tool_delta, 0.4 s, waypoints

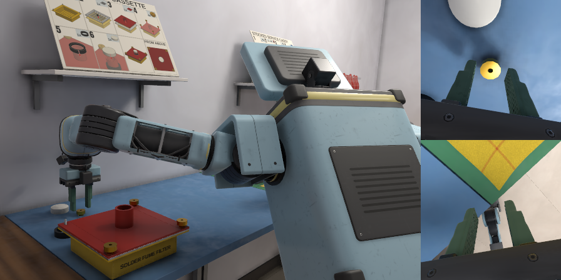R 400 320 1271, 1 100 0, 97 -1 26, 35. L -389 378 1035, -1 100 0, 67 1 74, 38. Base. Camera 410, 1 15 99, 100 -4 0

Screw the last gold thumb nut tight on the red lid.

R500500500 L499499513499500500497 B500500500
